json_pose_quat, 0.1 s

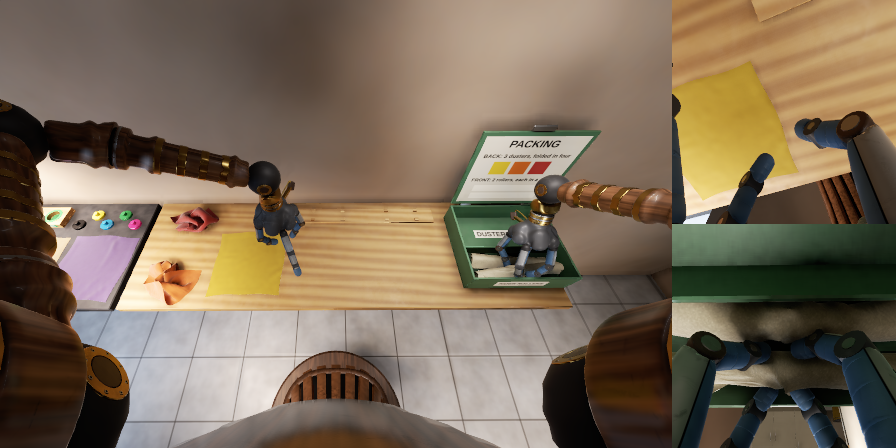R 466 -618 65, -47 0 -89, -63 -70 33, 42, tips 0 -33 178, 31 -7 177, -6 29 177, -30 7 177. L 550 174 129, 0 0 -100, 42 -91 0, 39, tips 0 30 179, 143 0 160, 0 -30 178, -145 0 159. Base. Head 0 56. Camera 108 -2 872, 56 0 -83, 0 -100 0
{"right": {"position": [0.466, -0.618, 0.065], "rotation": [0.094, 0.896, -0.374, -0.221], "gripper": 0.042, "thumb": [0.000, -0.033, 0.178], "index": [0.031, -0.007, 0.177], "middle": [-0.006, 0.029, 0.177], "ring": [-0.030, 0.007, 0.177]}, "left": {"position": [0.550, 0.174, 0.129], "rotation": [0.000, 0.976, 0.217, 0.002], "gripper": 0.039, "thumb": [0.000, 0.030, 0.179], "index": [0.143, 0.000, 0.160], "middle": [0.000, -0.030, 0.178], "ring": [-0.145, 0.000, 0.159]}, "base": [0.000, 0.000, 0.000], "head": [-0.001, 0.978]}

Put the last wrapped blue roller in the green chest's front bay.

{"right": {"position": [0.466, -0.617, 0.060], "rotation": [0.089, 0.897, -0.374, -0.219], "gripper": 0.027, "thumb": [0.000, -0.017, 0.170], "index": [0.008, 0.000, 0.165], "middle": [0.000, 0.008, 0.166], "ring": [-0.009, 0.000, 0.166]}, "left": {"rotation": [0.001, 0.976, 0.217, 0.002], "gripper": 0.040, "index": [0.147, 0.000, 0.156], "ring": [-0.147, 0.000, 0.157]}}
